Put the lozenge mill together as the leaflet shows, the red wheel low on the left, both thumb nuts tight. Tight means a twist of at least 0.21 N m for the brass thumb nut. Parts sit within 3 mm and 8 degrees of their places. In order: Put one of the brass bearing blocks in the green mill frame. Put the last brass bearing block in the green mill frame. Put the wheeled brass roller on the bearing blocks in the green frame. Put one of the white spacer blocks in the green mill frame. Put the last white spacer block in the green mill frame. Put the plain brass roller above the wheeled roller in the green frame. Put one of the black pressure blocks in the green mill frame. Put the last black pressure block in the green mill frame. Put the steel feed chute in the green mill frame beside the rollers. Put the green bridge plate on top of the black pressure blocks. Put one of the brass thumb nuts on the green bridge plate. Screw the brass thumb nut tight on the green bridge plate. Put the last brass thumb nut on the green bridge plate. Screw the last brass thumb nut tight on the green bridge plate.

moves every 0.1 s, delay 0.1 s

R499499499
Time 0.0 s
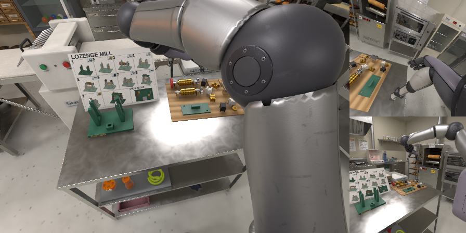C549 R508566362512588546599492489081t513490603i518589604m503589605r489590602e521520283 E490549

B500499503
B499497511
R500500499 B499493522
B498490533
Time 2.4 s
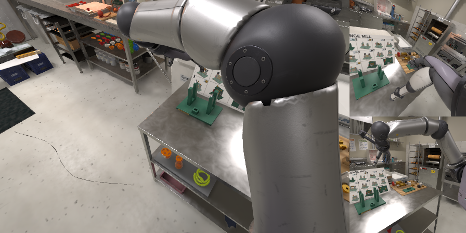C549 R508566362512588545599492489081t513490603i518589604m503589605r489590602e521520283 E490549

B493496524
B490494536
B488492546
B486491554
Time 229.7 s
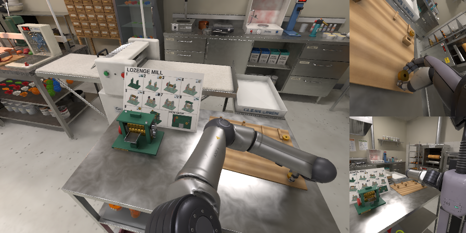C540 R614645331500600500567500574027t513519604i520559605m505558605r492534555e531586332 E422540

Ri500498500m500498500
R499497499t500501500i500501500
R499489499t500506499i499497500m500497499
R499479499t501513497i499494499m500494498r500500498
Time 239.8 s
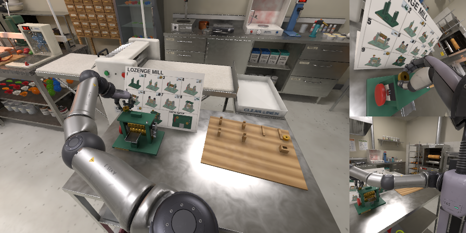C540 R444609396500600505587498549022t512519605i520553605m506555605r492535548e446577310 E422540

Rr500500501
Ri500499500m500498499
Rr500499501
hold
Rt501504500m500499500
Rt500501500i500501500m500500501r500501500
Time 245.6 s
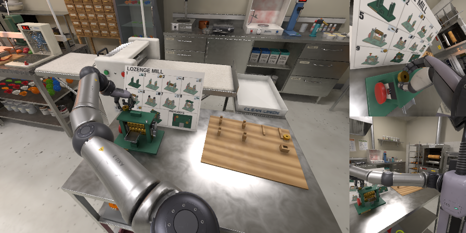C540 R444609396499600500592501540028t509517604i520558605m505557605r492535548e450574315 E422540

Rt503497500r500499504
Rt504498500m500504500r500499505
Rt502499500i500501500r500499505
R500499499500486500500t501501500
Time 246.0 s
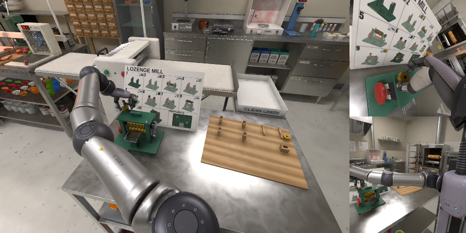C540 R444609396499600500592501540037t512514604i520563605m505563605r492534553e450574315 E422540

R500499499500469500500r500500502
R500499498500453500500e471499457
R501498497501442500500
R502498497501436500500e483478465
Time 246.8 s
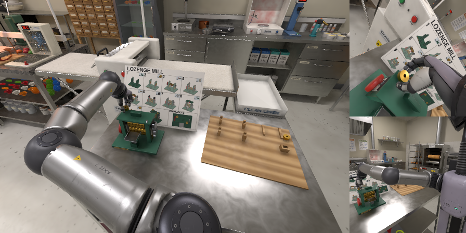C540 R444609396499600498504502600036t513515604i520563605m505563605r492534555e441564299 E422540

R501498499502433500500
R500498499502432501500e539474539
R500498499502431501500
R500498499502430501500e544501548
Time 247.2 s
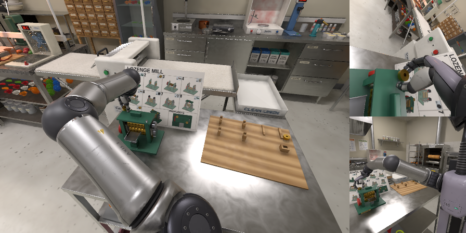C540 R444609395500600498434501575036t513515604i520563605m505563605r492534555e450551307 E422540

R501498498502430501500
R502498498501433501500
R502498498500446501500
R503498498500462500500t500505500i500496500m500495500
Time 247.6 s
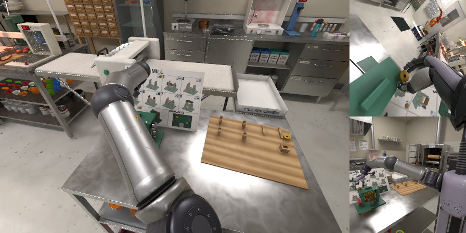C540 R443609395500600500400500506036t513515604i520563605m505563605r492534555e465553322 E422540

R503498498500480500500
Rm500495500
Rt500504500i500496500m500496500
R500500499500505500500i500501500m500501500
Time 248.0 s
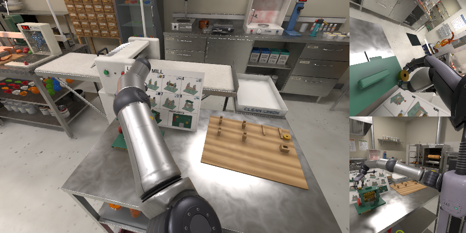C540 R444609395500600500402500481027t513519604i520559605m505559605r492534555e473559329 E422540

R500500499500522500500t500499500i500501500m500499500e480485484
R500499499500539500500t501511497i499495499m500493498r500500499
R500499498500554500500t502526490i498486496m500485494r500500497e459472460
R501498498500563499500t505537482i498480494m499481491
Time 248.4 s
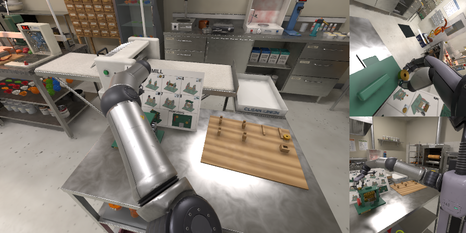C540 R443609395500600500400500508023t512522604i520558605m505557605r492534555e468555325 E422540

R501498498500567499500t505534483i498483494m499484492e455488451
R501498498500569499500t506533484i498483494m499484493r500500498
R500498498500569499500t506529487i497484495m500486495r500500498e456514454
R500499499500569499500t506524490i498487496m501489496r500500498
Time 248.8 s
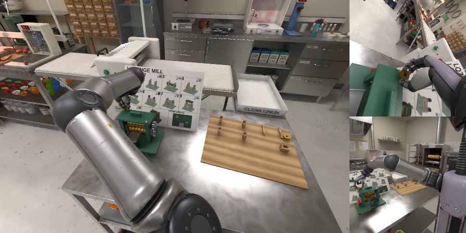C540 R444609395500600499434501575019t511524603i521557605m504555604r492534552e454549310 E422540

R500499499501567499500t505518494i498490497m501492497r500500498e465539469
R500499499501565499500t504513497i498493499m501495499r500500498
R500499500501565499500t503507498i498495499m500498499r500501498e482553490
R500499500501567499500t502505499i499496500m501499500r500501498
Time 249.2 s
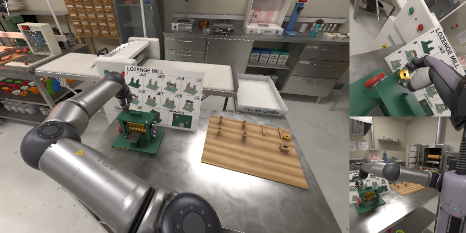C540 R444609395500600498504502600021t513523604i520558605m505555605r492534549e442559299 E422540

R500500500501568499500t502504499i499497499m501500500
R500500500501568499500t502507499m500499500r500501500
R500499500501562499500t503511497i499496499m500497499r500501500
R501499500501549499500t504515496i499494499m500495499
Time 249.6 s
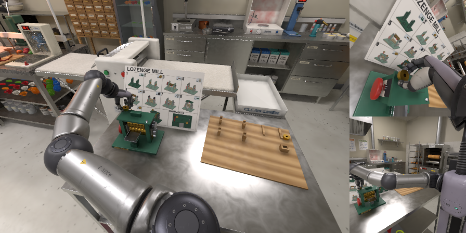C540 R443609395499600499572502569022t511521604i519557605m505556605r492535548e441573304 E422540

R502499500501534499500t505518495i499493498m500494498
R502499500500519499500r500500499
R502499500500509500500t504511497i500496499m500496498
R502499500500504500500t501503500i500499500m500499500r500500501
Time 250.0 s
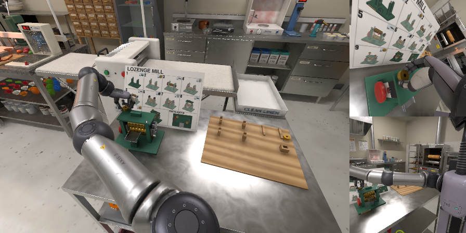C540 R443609395501600500593499537021t511522604i519556605m505555605r492536547e450573315 E422540

Rt500499500i500501500m500501500r500500501
R502499500499501501500t500498500i500503500m500503500
R501499500t501497500i500504500m500504500
Rt501496499i500506500m500507500
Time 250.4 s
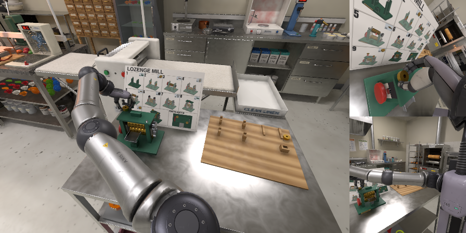C540 R444609395501600500594499535027t510518604i520558605m505557605r492536548e452573317 E422540

Rt502496500r500499504
Rm500504500r500498505
Rt501499500r500498505
R500499499500490500500r500499504e488505486
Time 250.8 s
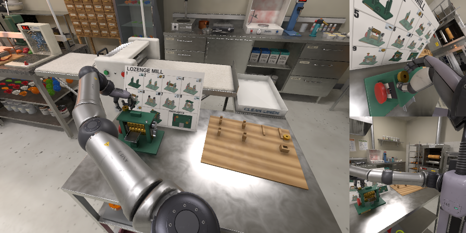C540 R444609395500600499594500535036t512514604i520563605m505563605r492534552e452573317 E422540

R500499499500475500500t501501500
R500499498501463500500
R500499497501452500500
R501499498501443500500e477489458
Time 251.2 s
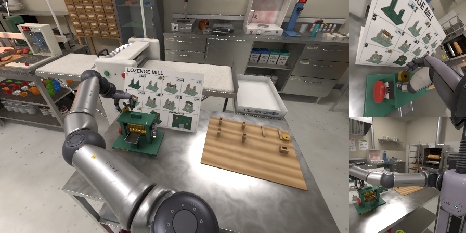C540 R443611396500600499580501560036t512515604i520563605m505563605r492534555e446576310 E422540

R502498498501436500500
R504498499502434500500
R504497499502434500500e520425497
R503498498502434500500e543413516
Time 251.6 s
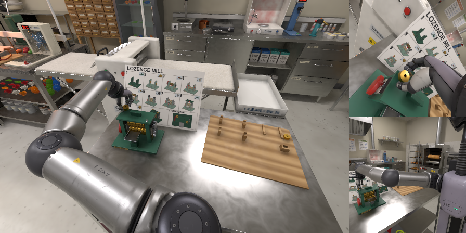C540 R444608396499600499521502598036t513515604i520563605m505563605r492534555e440566298 E422540

R500499497502433500500
R498499497502431500500
R498498498502430500500
R498497499502429501500
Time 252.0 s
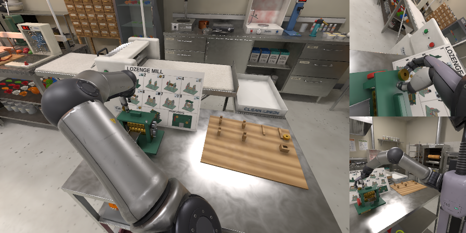C540 R444609395500600499447501585036t513515604i520563605m505563605r492534555e456541306 E422540

R500498500502429501500e548515549
R501498500501429501500
R503499500501436501500
R504499499500451500500
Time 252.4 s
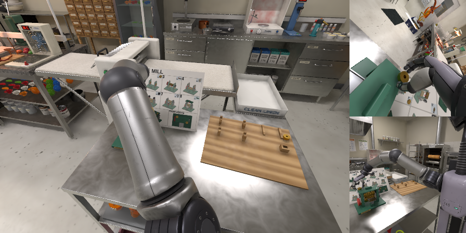C540 R442609395500600500402500519036t513515604i520563605m505563605r492534555e473542321 E422540

R505499499500468500500t500504500i500496500m500495500
hold
Rt500504500i500496500
R501499498t500504500i500496500m500496500
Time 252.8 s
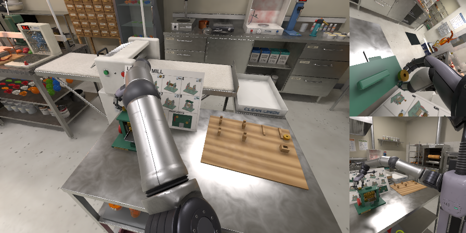C540 R443609395500600500402500483029t513518604i520560605m505559605r492534555e479554330 E422540

R500499498500509500500
R499500498500527500500t500501500i500501500m501500500e488471482
R500499498500544500500t501512497i499495499m500494498r500500499
R501499498500557499500t503527490i499488497m499487495r500500498
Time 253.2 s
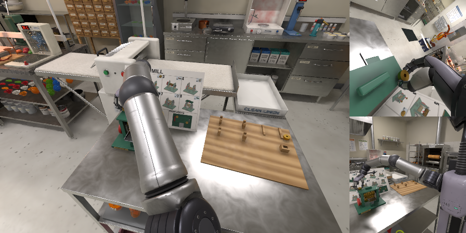C540 R443609395499600499400499498026t513520604i520559605m506558605r492534555e478551328 E422540

R501498498500564499500t505537482i498482494m499482492r500500497e466465457
R501498499500568499500t505535483
R501498499500569499500t504533485m499482492r500500498
R501498499500568499500t504529489i498486496m499485494r500500498e442514454
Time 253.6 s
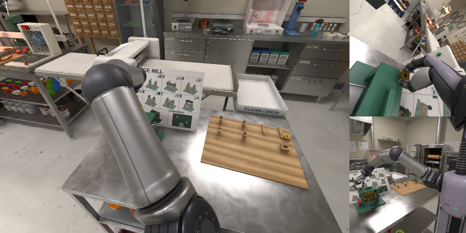C540 R443609395500600499424501565021t512523604i520556605m506557605r492534552e468538315 E422540

R502499500501567500500t503523492i499489497m500488496r500500498
R502499500501565500500t501515495i499493498m501492497r500500498e439556463
R501499500501564500500t499506499i500496500m500496499r500500498
R500499499500565500500t498504499i499497499m500497499r500501498
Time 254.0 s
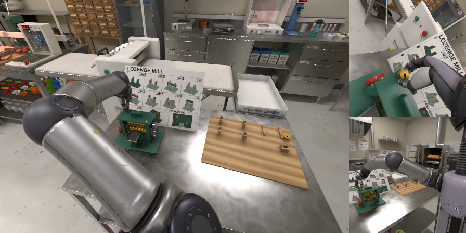C540 R444609395500600499491501600022t514522604i520557605m506557605r492534550e449546301 E422540

R501500499500567500500t499506499m500496499
R501500499500568499500i499498499r500501499e500552523
R502500499501568499500t501510498i500497500r500501500
R502499499501559498500t502515496i499494499m499493498
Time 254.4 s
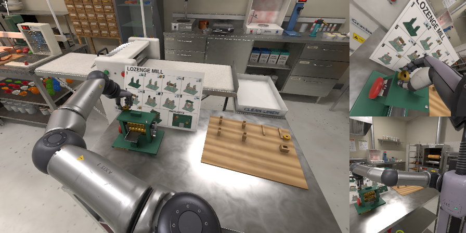C540 R443609396499600499561502579024t512521605i520557605m506557605r492535548e441567301 E422540

R502499498501545499500t502517495m499492497r500501499
R503499498501528499500i499493498m499491497
R502499498500515500500t502515496i499494498m500492497
R502499498500507501500t502514497i499495499m500493498
